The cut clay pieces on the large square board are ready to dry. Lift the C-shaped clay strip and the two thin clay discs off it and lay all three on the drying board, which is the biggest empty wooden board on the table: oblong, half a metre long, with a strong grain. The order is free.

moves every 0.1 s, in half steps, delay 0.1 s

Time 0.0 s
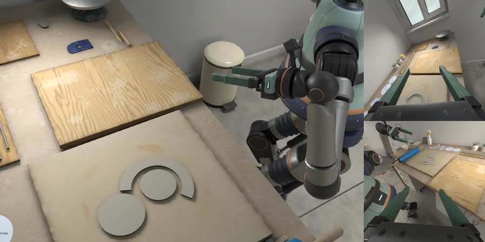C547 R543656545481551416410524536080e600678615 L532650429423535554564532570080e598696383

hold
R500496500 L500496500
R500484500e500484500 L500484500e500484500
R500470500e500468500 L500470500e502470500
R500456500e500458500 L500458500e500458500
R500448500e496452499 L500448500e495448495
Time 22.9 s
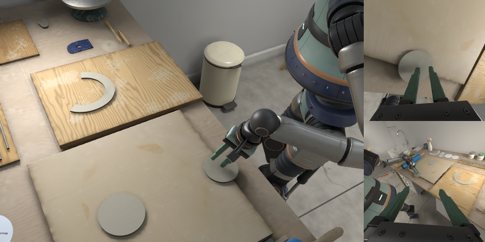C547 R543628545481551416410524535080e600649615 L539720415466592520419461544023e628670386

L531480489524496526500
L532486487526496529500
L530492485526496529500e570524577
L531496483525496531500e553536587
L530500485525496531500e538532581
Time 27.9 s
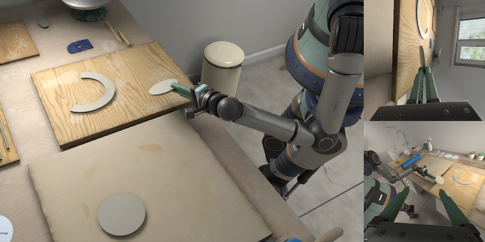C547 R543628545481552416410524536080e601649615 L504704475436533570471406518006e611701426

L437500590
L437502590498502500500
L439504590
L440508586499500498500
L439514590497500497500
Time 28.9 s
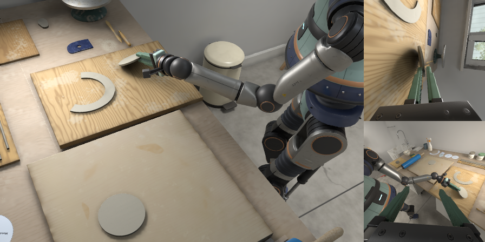C547 R543628545481552416410524536080e601649615 L472713522440539570470408525014e576694456

L499530504
L500516500500500498507
L503510497
L506508491
L516504483
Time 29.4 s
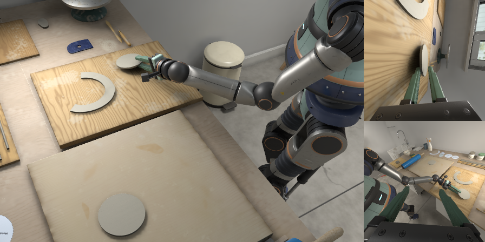C547 R543628545481551416410524536080e601649615 L473719523441541570468409526020e575693457

L525500475e531518491
L525500475e529516491
L518500484
hold
L502502499
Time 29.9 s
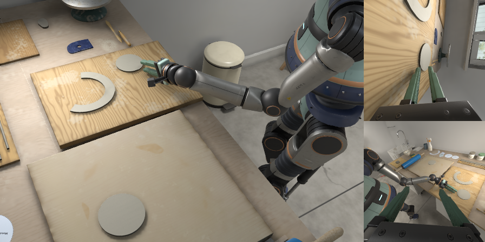C547 R543628545481551416410524536080e601649615 L478720518441541569468409526020e580697454

hold
L500500500
L500498498
L504492493498498500500
L506486485498498500503
L507476465499494496500
L504466441496490491500
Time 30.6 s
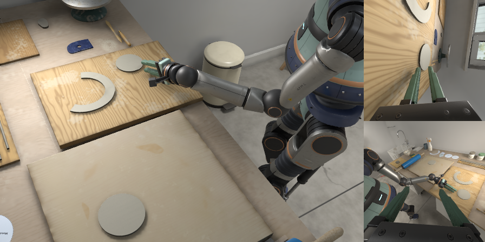C547 R543628545481551416410524536080e601649615 L478718516440541569468409526021e582697453

L499464419493486488500
L494470404494482484500
L490478395492478482500
L489484394490476481500
L489486392490476481500
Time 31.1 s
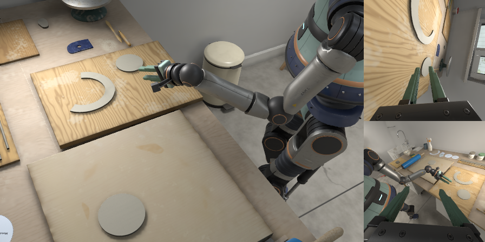C547 R543628545481551416410524536080e601649615 L478710494437552557453416525023e583698446

L489488392492478482500
L490492389492478482500
L489496392492478482500
L489496390492478482500
L491500393492478482500e477476441
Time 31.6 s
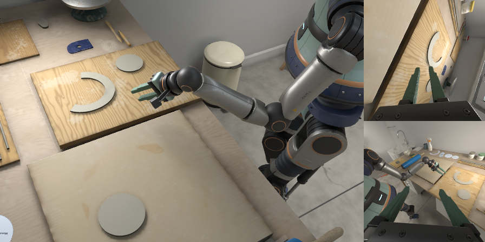C547 R543628545481551416410524536080e601649615 L475707464437567538434427519023e578695437

L491500393490478483500e478468423
L489500390490480483500e480462419
L492502389492480484500e480460429
L493504391494480484500
L493508393494480484500
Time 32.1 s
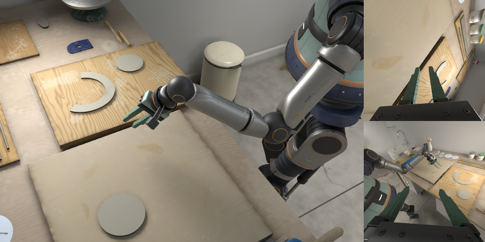C547 R543628545481551416410524536080e601649615 L472707434443580520420441510023e572687418

L493510393494482484500e482458455
L491510393493484486500e482454455
L491510391493484488500
L494514398493484488500e480458473
L493518400493484488500e477452474
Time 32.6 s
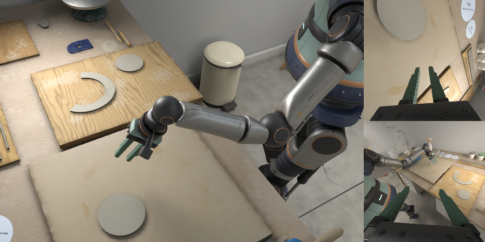C547 R543628545481551416410524536080e601649615 L470710404453588506412453499023e567676408

L494524404494488490500
L495528408496492493500
L496532421497494495500
L496534433499494498500
L499532454499496498500
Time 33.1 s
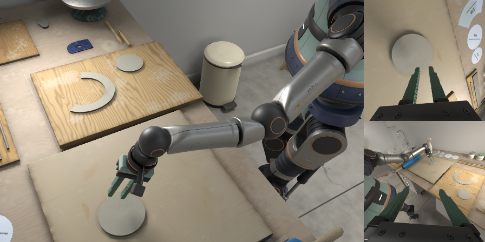C547 R543628545481551416410524536080e601649615 L468717379460592498409460492023e559663404

L499526477
L500518492
L500512498
L500506500
hold
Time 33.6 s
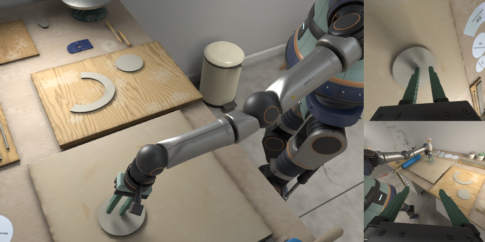C547 R543628545481551416410524536080e601649615 L468722372461592496408461491023e554657406

hold
L515506508500502500500
L531504516500508500500
L551504527500512498500e579558455
L565504536500516498500e590550450
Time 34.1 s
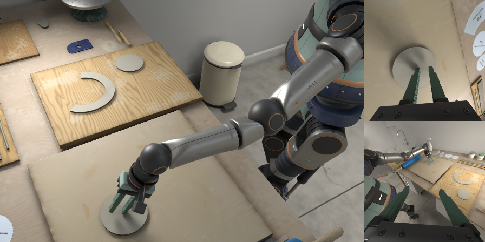C547 R543628545481551416410524536080e601649615 L471722373461592497408461493023e560663403

L577504545500520498500e596542453
L587504550500522498500e599532458
L592502553500524498500e599524464
L594504556502524499500
L594504556502524499500
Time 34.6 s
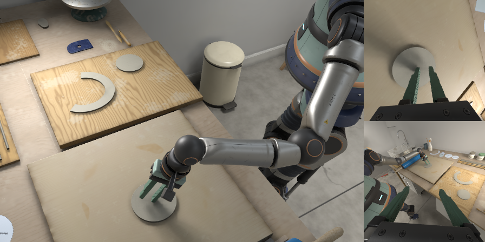C547 R543628545481551416410524535080e600649615 L491722385461592503409461510023e585673391

L594504554500524498500
L594504554500524498500
L596504556501524496500
L596506556501522496500
L594506554500522498500
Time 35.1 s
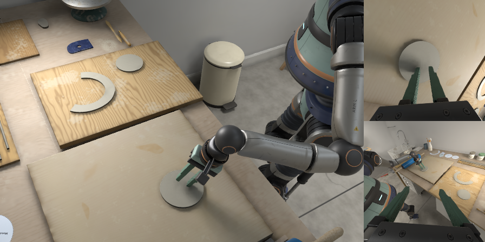C547 R543628545481551416410524535080e600649615 L515722399462592512413461529023e608676388

L585506547500522498500
L571506540501518496500
L554504532501512496500
L536502521503508497500
L520498509
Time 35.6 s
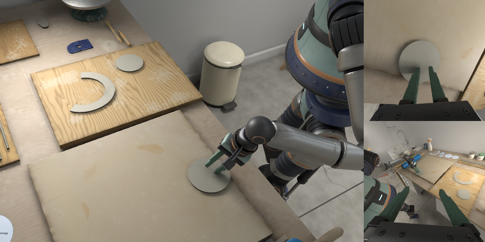C547 R543628545481551416410524535080e601649615 L535722410465592517419461544023e625677390

L512490503502502500500
L512482501507500506500
L521476497513498513500
L529476493520498521500
L533480490523496526500
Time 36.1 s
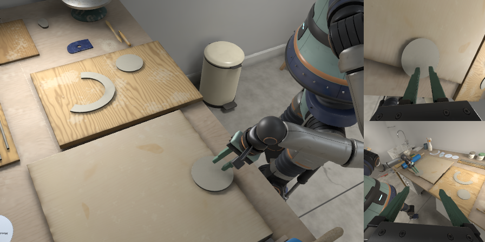C547 R543628545481551416410524536080e601649615 L539719411461589523421455542023e633677393

L536484488524496526500
L534488488524496526500
L534494486526496529500
L535498484524496528500
L533504483524498526500
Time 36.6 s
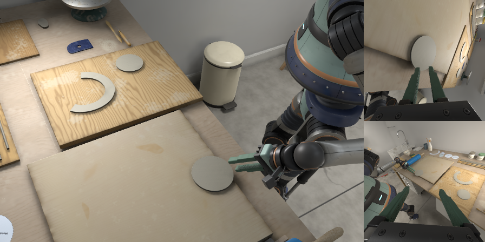C547 R543628545481551416410524536080e601649615 L548715408442572538433431528023e651679408

L532510485524498526500
L528516488523496526500
L521526491519496523500
L514536495515498516500
L505538497508500508500
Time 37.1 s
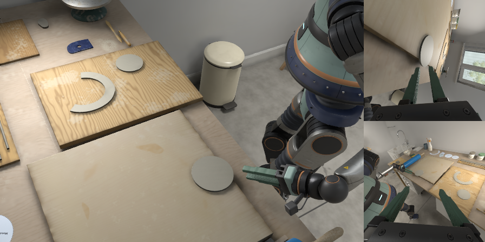C547 R543628545481551416410524536080e601649615 L556718404424543549454411506023e655684421

L500532500503500503500
L500520500
L500510500500500500500
hold
hold
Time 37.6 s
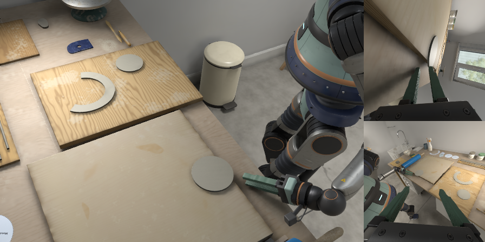C547 R543628545481551416410524536080e601649615 L557725403422537551458409502022e652687423

hold
L502494499
L505482497
L508464494499500498500
L508454494497498495500e517484496
L499456496495494488500e520482495
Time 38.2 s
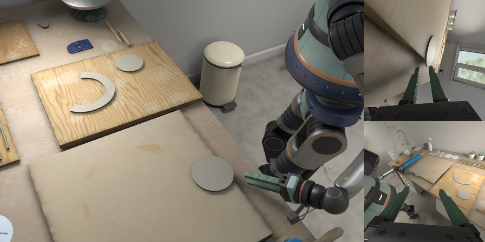C547 R543628545481551416410524536080e601649615 L558721403422538550457410503023e654685422

L486464499492490482500e519478488
L475474502490486475500e513476479
L470484505488484472500
L469490507489484470500
L469494507489484470500
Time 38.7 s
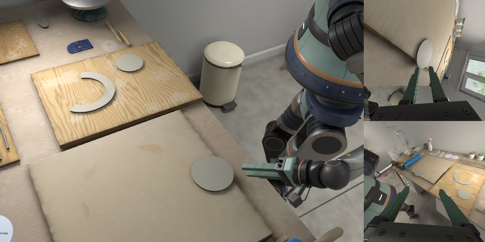C547 R543628545481551416410524536080e601649615 L554712403427556539441419505023e658679417

L468498507489484470500
L466500506488482472500
L466502506488482472500
L468504507489484470500
L466506506487484470500
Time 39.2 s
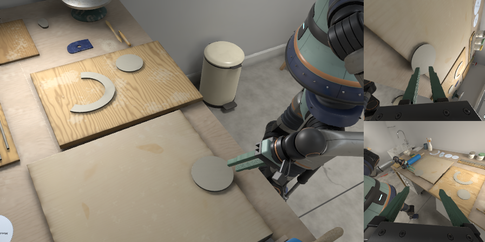C547 R543628545481551416410524536080e601649615 L545712405440577521421438503023e650676404

L464508506487482470500
L464514504489482470500
L465520502490484473500
L465526502491486477500
L468532503492490482500
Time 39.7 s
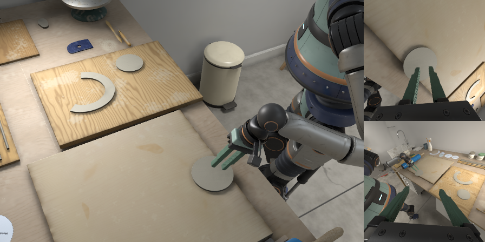C547 R543628545481551416410524536080e601649615 L536715406462592504408462496023e626676390

L479532503495494488500
L489528502497496495500
L496520501
L498512501
hold
